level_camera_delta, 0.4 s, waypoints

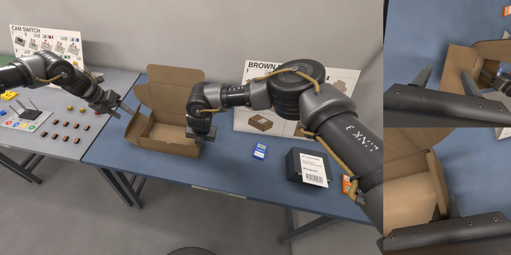R 41 623 453, 6 96 27, 98 0 -21, 9. L -275 533 524, 48 86 16, 87 -45 -17, 68. Base. Head 2 50. Camera 1465, 0 76 65, 100 0 0

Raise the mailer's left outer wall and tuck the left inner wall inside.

R500507501500500500498 L534516497503498491518 B500500500
